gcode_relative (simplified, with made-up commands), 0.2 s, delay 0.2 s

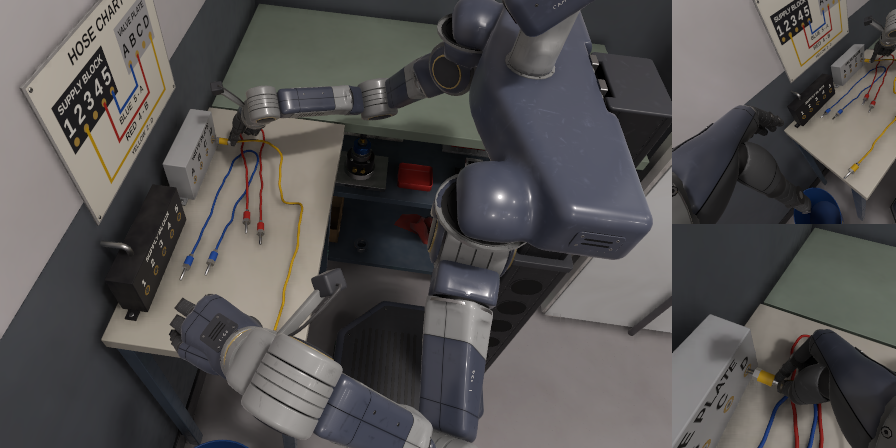R 584 -272 54, 46 14 -87, 4 -99 -14, 0, tips 8 40 124, 17 51 125, 6 45 62, -10 44 55, -22 42 51. L 372 369 326, 3 -27 -96, -91 40 -14, 96, tips 15 12 123, 21 -106 124, 4 -106 125, -13 -107 122, -28 -104 102. Base. Camera 236 620 909, 4 -61 -79, -99 -14 5

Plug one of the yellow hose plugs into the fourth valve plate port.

T1 M100 (thumb) -1.3 -5.9 4.3
T1 M100 (index) -1.1 6.1 3.8
T1 M100 (middle) 0.0 -1.0 2.7
T1 M100 (ring) 0.1 -0.6 2.2
T1 M100 (little) -0.3 -0.7 1.0
